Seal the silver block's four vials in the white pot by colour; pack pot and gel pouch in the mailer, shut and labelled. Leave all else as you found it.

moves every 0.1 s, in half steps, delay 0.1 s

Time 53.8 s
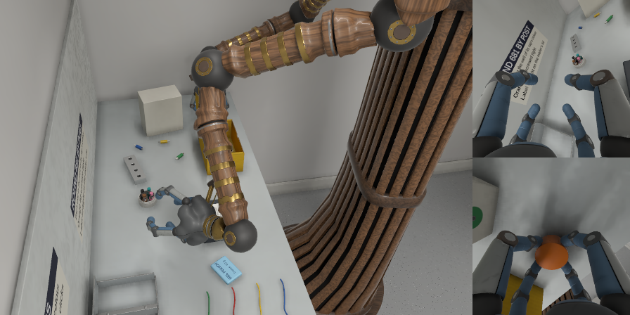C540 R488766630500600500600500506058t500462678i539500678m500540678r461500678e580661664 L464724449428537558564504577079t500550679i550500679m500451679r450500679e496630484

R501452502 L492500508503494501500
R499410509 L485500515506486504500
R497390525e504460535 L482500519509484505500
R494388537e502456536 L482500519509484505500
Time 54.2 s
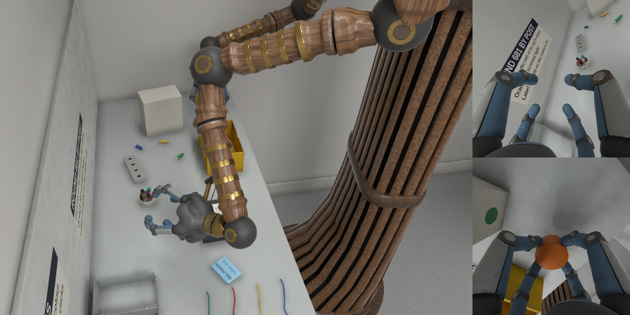C540 R487753632500600500600500506058t500462678i539500678m500540678r461500678e581657668 L461724451423534554558503581079t500550679i550500679m500451679r450500679e495628485

R486392539e490454533 L482498519509484505500
R474398531 L482500519508484503500e501492517
R454410515 L481502517510484502500e513508542
R436424497 L482500519508486503500e525522559
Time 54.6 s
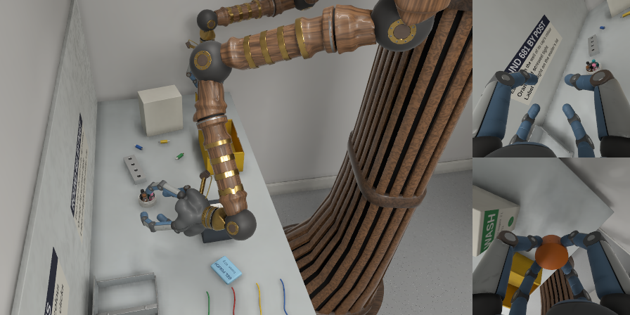C540 R483730639500600500600500506058t500462678i539500678m500540678r461500678e581647675 L456724455416528546548499588079t500550679i550500679m500451679r450500679e494625486

R417438479 L483500520509484505500e532526565
R405446466 L480500519509484505500e534524564
R398450458 L482500519509484505500e535522563
R397452457 L484500518509482505500e537520562
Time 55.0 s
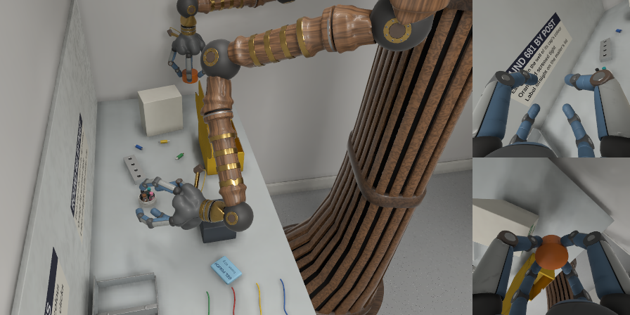C540 R463717635501600499600499506058t500462678i539500678m500540678r461500678e563641674 L451723460411523539538494592079t500550679i550500679m500451679r450500679e501630500

R401454455 L484500518509484505500e537518556
R409460449 L487498514509488505500e532516545
R427472440 L499494498512496502500e522520521
R446486427 L509488481513506499500e514526496
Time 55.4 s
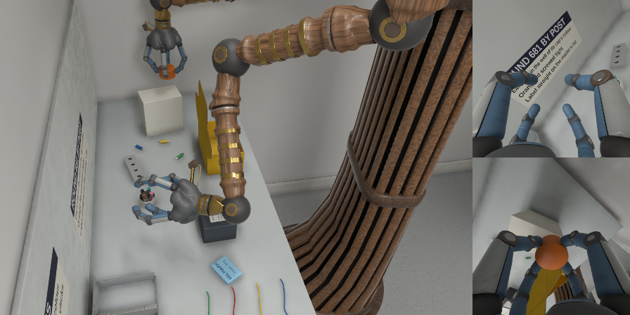C540 R441708624501600499600499506058t500462678i539500678m500540678r461500678e540634666 L447723463407518531530488595079t500550679i550500679m500451679r450500679e508635511

R469502411 L516488471514512498500e515536485
R491514397 L519488468514514498500e521544483
R507526388 L521488467514514498500e525550481
R515532385 L520486470514514498500e522548475
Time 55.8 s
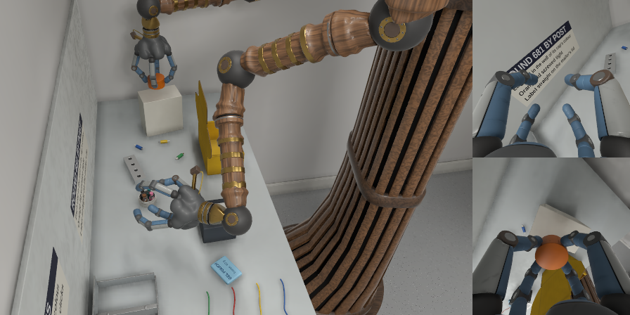C540 R436710604501600500600499505058t500462678i539500678m500540678r461500678e528634656 L450721457410516541537478590079t500550679i550500679m500451679r450500679e512642509

R516536385 L518486471514514498500e515540468
R514536383 L517486469514514498500e527552471
R511536387500494500500 L517488469514514498500e561578481
R509534392500490500500 L518488471514514498500e584592482
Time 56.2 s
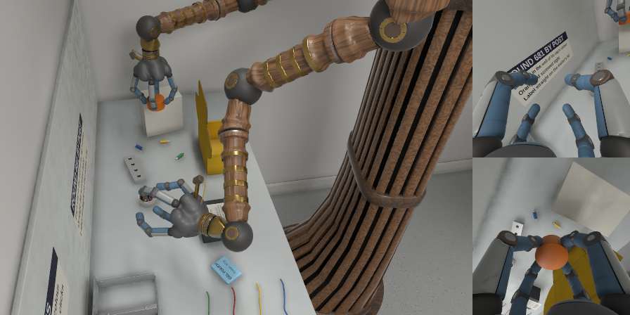C540 R438719579500600500600500506058t500462678i539500678m500540678r461500678e522640644 L454718451416514552546467582079t500550679i550500679m500451679r450500679e517653504

R508536390498486501500 L519488473515512500500e585588471
R505540387499480503500 L520488470515512500500e580580458
R499540385499478503500 L519486468515512500500e571570448
R499542383498478501500 L517488469515514500500e564560440
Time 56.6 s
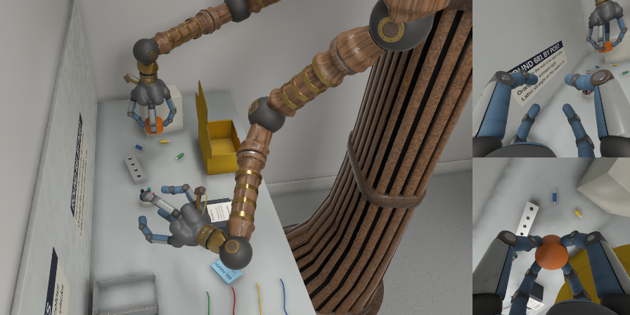C540 R439727554500600500598500519058t500462678i539500678m500540678r461500678e514643629 L458715446423510563554457573079t500550679i550500679m500451679r450500679e535671498

R499544385500478500500 L518488471515514500500e557552435
R499542385501478502500 L520486470516512497500e553542434
R500542387499480503500t500525488i464499481m501462479 L520486470516512497500e546536433
R500542387499480503500 L520486470515512500500e540530429
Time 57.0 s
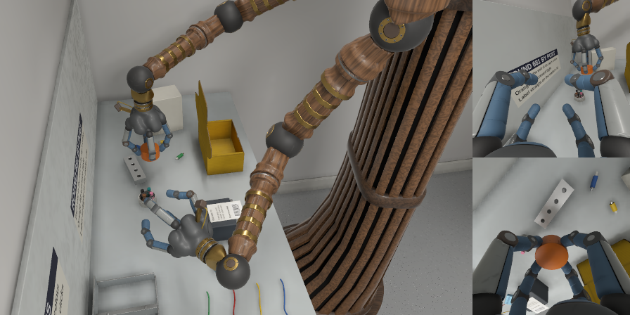C540 R438737529501600501594499535058t500462678i539500678m500540678r461500678e506644608 L461712439430504572560448561079t500550679i550500679m500451679r450500679e548683484

R500542387499478503500 L518486471515512500500e537526428
R499538390499478503500 L518486471515514500500e534520427
R500526428499486503500 L518488475514512498500e528514434
R501508476 L517490478513510499500e522508443
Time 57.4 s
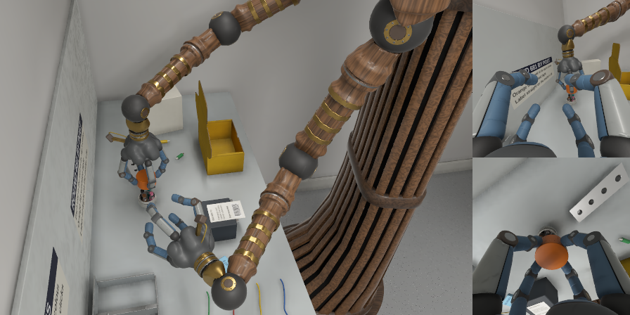C540 R438747504501600501587499549058t500462678i539500678m500540678r461500678e503644582 L465709433439496579565441548079t500550679i550500679m500451679r450500679e557689469

L515488483511508500500e518506449
R501496508496500502500 L512488488508508499500e515504453
L512490488508508499500e510500457
L511492485508506499500e507498460
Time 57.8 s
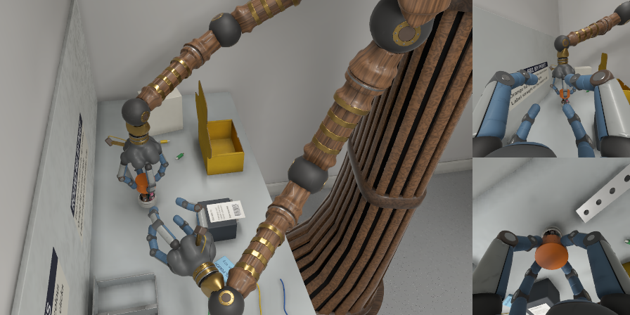C540 R438747503500600500587500550058t500462678i539500678m500540678r461500678e503644579 L468707429445491583567437538079t500550679i550500679m500451679r450500679e563691457

L510492483508506499500e507498460
L511492485508508499500e507498460
L511490489508508499500e506498463
L510490492508506499500e507496465
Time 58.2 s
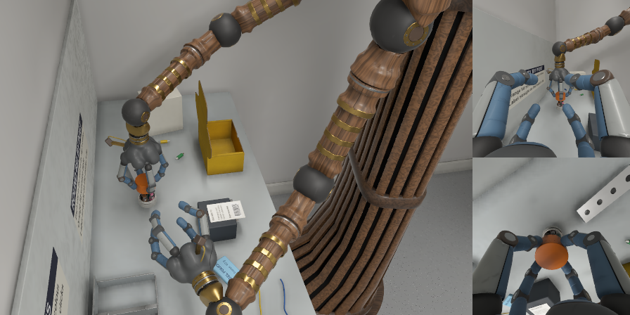C540 R438747503500600500587500550058t500462678i539500678m500540678r461500678e503644579 L470706425450486585568433530079t500550679i550500679m500451679r450500679e565691449

L509490490506506500500e506494463
L512492486506508500500e504494459
L512492486508508499500e504492459
L510492487508506499500e505492461
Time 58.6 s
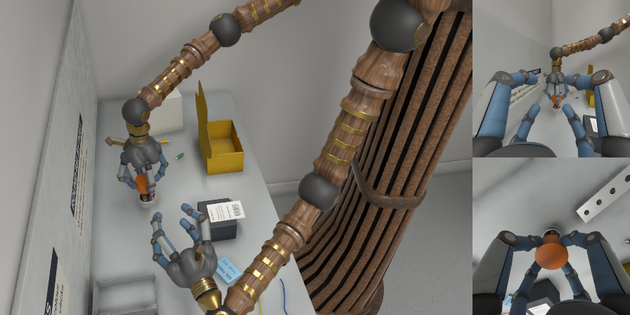C540 R438747503500600500587500550058t500462678i539500678m500540678r461500678e503644579 L472704422454482587569431522079t500550679i550500679m500451679r450500679e568690441

L508494492504504500500e502492473
L504498500502502499500
L502498506
hold
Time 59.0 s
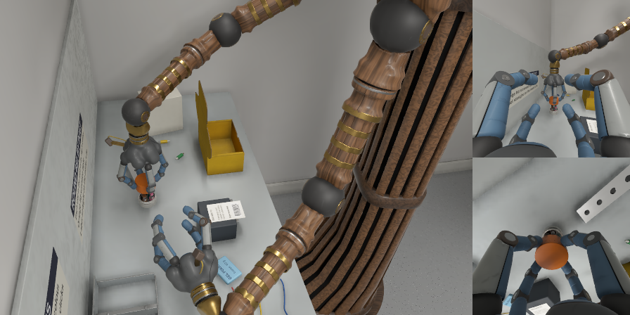C540 R438747503500600500587500550058t500462678i539500678m500540678r461500678e503644579 L473704421456479588569430518079t500550679i550500679m500451679r450500679e569689436

hold
hold
R503498503 L503496503
R504498505
hold
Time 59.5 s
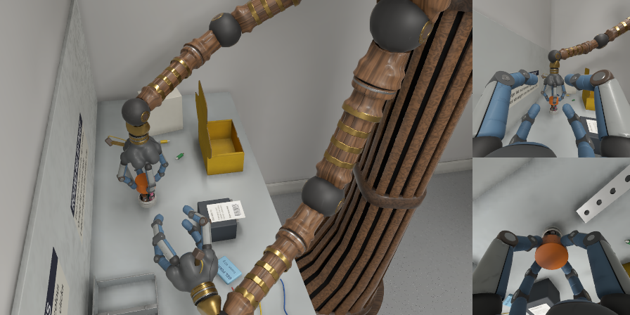C540 R438747503500600500587500550058t500462678i539500678m500540678r461500678e503644579 L473703421456479588569430518079t500550679i550500679m500451679r450500679e569689436

hold
L502498504
hold
R503502503m500462479r537500479
R503514503
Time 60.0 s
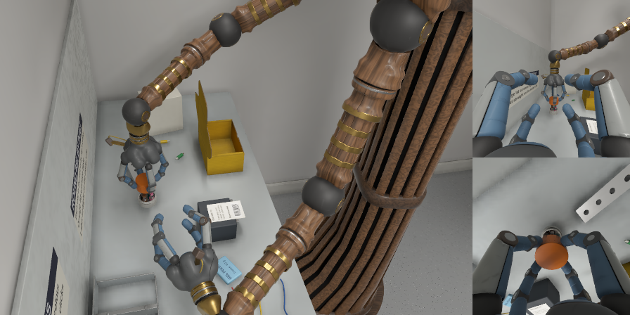C540 R438747504500600500587500550058t500462678i539500678m500540678r461500678e503644579 L473703421456479588569430518079t500550679i550500679m500451679r450500679e569689436

R502528504
R501536502
R503536501
R503532501
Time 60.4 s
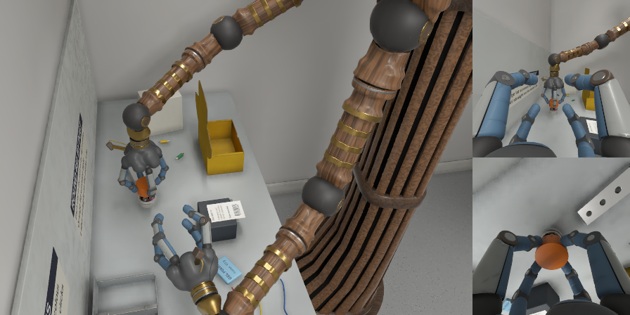C540 R438753504500600500587500550058t500462678i539500678m500540678r461500678e504645576 L473703421456479588569430518079t500550679i550500679m500451679r450500679e569689436

R503526503
R503520503 L503496503
R503514503
hold
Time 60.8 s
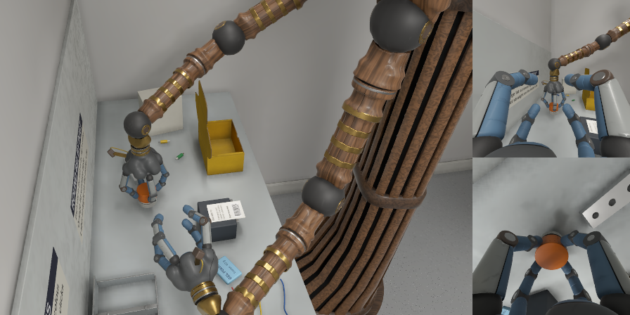C540 R438760504500600500587500550058t500462678i539500678m500540678r461500678e506647572 L473703421456479588569430518079t500550679i550500679m500451679r450500679e569689437

hold
hold
R503504501500540500500
R503504501500580500500e514516481
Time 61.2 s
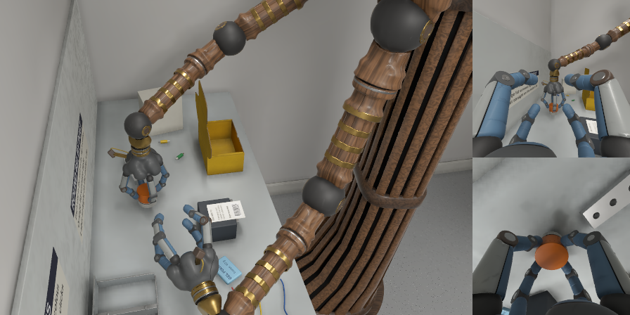C540 R438760504500600500587500550058t500462678i539500678m500540678r462500678e506647571 L473703421456479588569430518079t500550679i550500679m500451679r450500679e569689436

R503504503500594500500
R504504505500596500500
R505504502500596500500t500525489i464500481m499462480
R505504502500596500500
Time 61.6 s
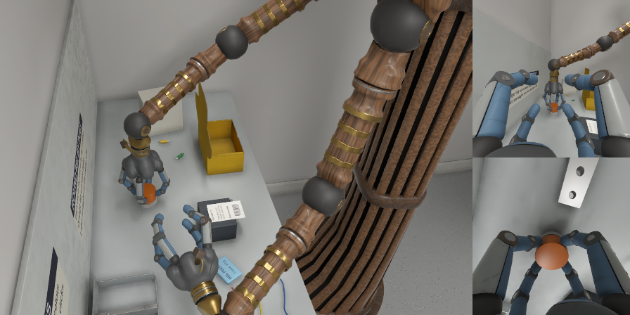C540 R438760504500600500599500487058t500462678i539500678m500540678r462500678e509651570 L473703421456479588569430518079t500550679i550500679m500451679r450500679e569689436

R505504502500596500500
R505504502500596500500
R505504502500596500500e503502486
R505504502500596500500
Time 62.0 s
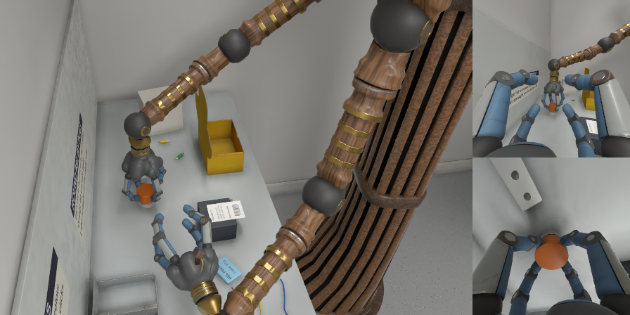C540 R438760504500600500565500424058t500462678i539499678m500539678r462500678e511653569 L473703421456479588569430518079t500550679i550500679m500451679r450500679e569689436

R503504503500596500500
R503504503500598500500
R505504502498598501500
R505504502498600501500
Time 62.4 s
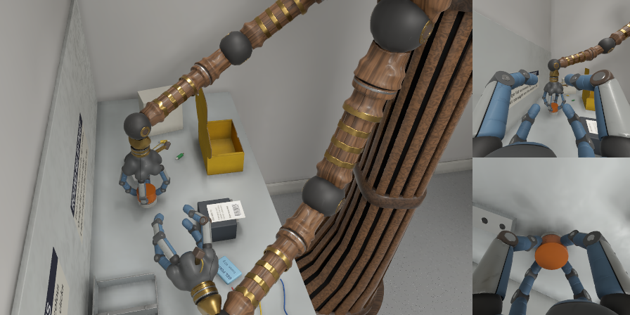C540 R438760504500600501497501400058t500462678i539499678m500539678r462500678e512655568 L473703421456479588569430518079t500550679i550500679m500451679r450500679e569689436

R503504501500598500500e504500483
R503504501500566500500
R503504501498526501500
hold
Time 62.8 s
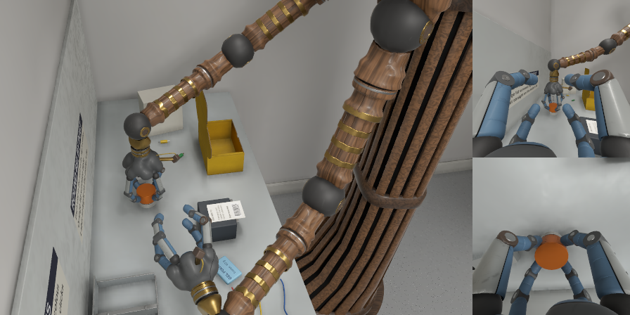C540 R438760504500600501437501422058t500462678i539499678m500539678r462500678e514656567 L473703421456479588569430518079t500550679i550500679m500451679r450500679e569690437

Rt500525488i464501481m498463480r536500480
R503504501500502500500
R503504501500534500500
R503504503500574500500
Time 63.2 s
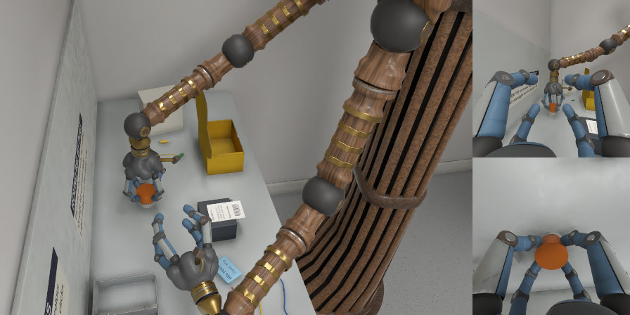C540 R438760504500600500435500424058t500462678i539499678m500539678r462500678e514656567 L473703421456479588569430518079t500550679i550500679m500451679r450500679e569690436

R503504503498596501500
R503504503499600503500
R503504501501600502500
R503504501500600500500e502498484
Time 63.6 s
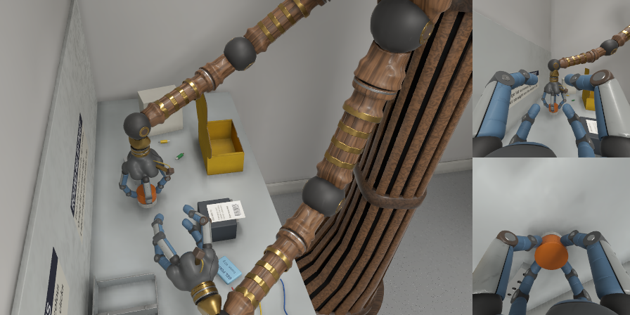C540 R438761504500600500402500478058t500462678i539500678m500539678r461500678e516659566 L473703421456479588569430518079t500550679i550500679m500451679r450500679e569690436

R503504503500600500500
R503504503501600502500
R503504503501602502500
R503504503501602502500
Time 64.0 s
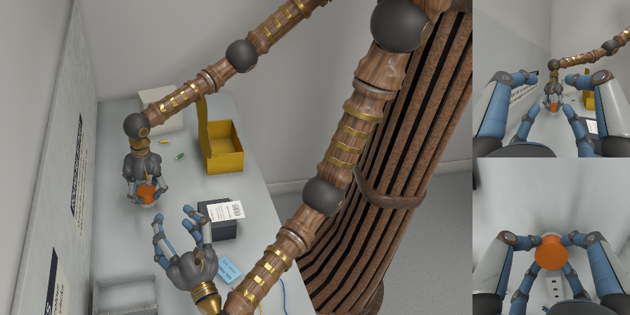C540 R438761503501600500414500551058t500462678i539500678m499539678r461499678e517660564 L473703421456479588569430518079t500550679i550500679m500451679r450500679e569690437

R503504503501600502500
R503504503501600502500e503498488
R503504503500600500500
R503504503500600500500
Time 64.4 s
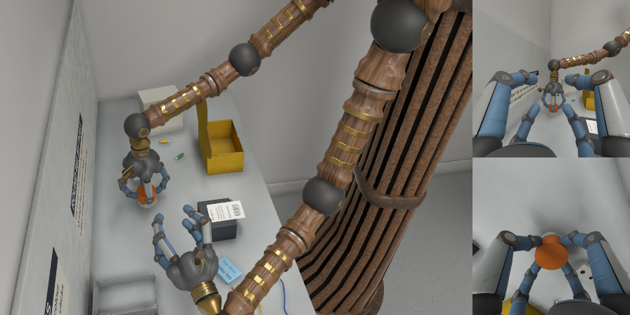C540 R438761503500600500465500594058t500462678i539500678m499539678r461500678e519661562 L473703421456479588569430518079t500550679i550500679m500451679r450500679e569690437

R504504505501590502500
R504504505501554502500
Rt500526488m500463481r537501480
hold
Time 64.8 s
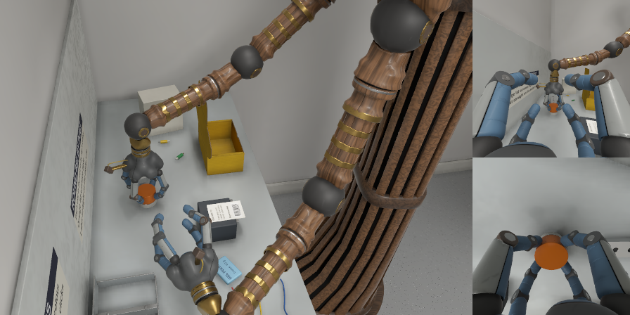C540 R438761503500600500533501594058t500462678i539500678m499539678r461499678e521663561 L473703421456479588569430518079t500550679i550500679m500451679r450500679e569689436

hold
R503468503499496498500 L493504529516506471500
R505436502496488495500 L487510556532514443500
R503432501488462497500 L486512569539516434500
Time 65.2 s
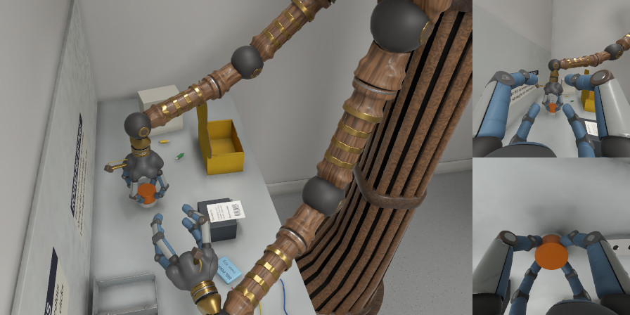C540 R438759504500600499533500594058t500462678i539500678m500539678r461500678e522664562 L472704423456479587563423513079t500550679i550500679m500451679r450500679e570690438

R505448502483436496500e484492529 L485512567541516433500
R506458500479424496500 L484512565541518433500
R504462498475422497500 L483512563539518434500
R504466498474422500500 L485514563539518434500
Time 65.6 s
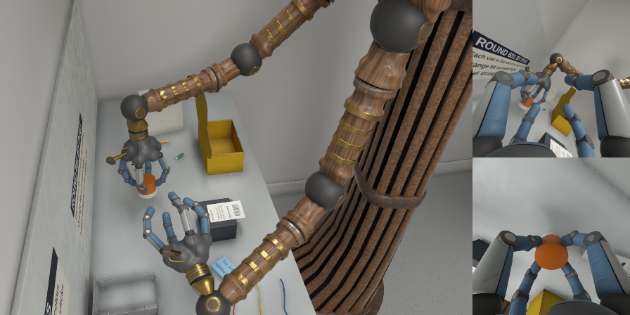C540 R439747503505599489492511599058t500462678i539500678m500539678r461500678e521664569 L468707438456475586516403480079t500550679i550500679m500451679r450500679e573692444

R504466498473422503500 L485512563540518435500
R504466498470424506500 L484514565540520435500
R504466500469426509500 L484512565540522435500
R504468500466426512500e483484520 L486512565540522435500
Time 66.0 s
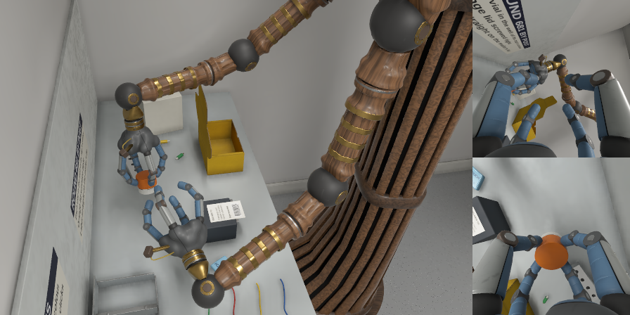C540 R440741501513596477444527578058t500462678i539500678m500539678r461500678e519663574 L465709450455471585470415456079t500550679i550500679m500451679r450500679e575693449

R504468500465428515500e482484519 L486512565540522435500
R506468500464430517500e482486514 L484514565540522435500
R506468498463430520500 L486512560538522441500
R506470500462432523500 L493506535524514464500
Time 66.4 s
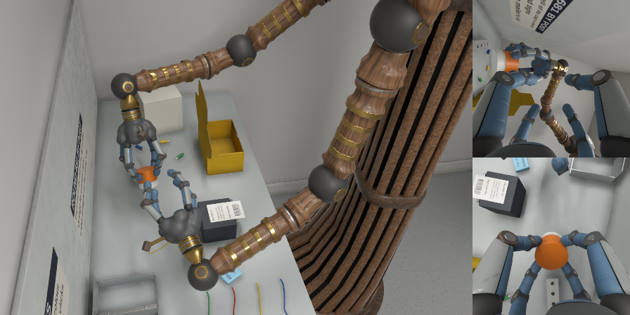C540 R441733500522589460407532521058t500462678i539500678m500539678r461500678e517661579 L460713466455467583425465445079t500550679i550500679m500451679r450500679e576694453

R504468500461434525500 L498500512
R506468498458436529500 L501498502499500498500
R506470498457436531500
R508472499457438531500
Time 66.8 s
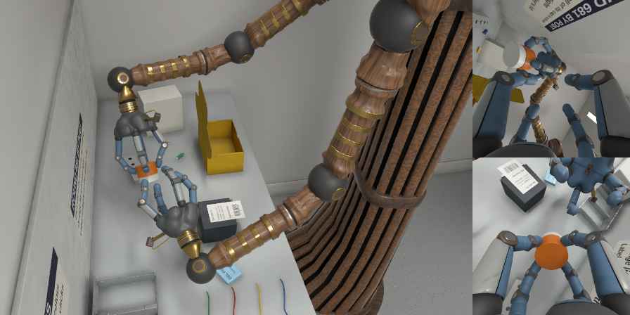C540 R441726499529580447407510465058t500462678i539500678m500539678r461500678e515660582 L459714470454466582417484447079t500550679i550500679m500451679r450500679e576694454

R506470500459446530500
R504480500474468520500i464499481
R503492501490490508500
hold
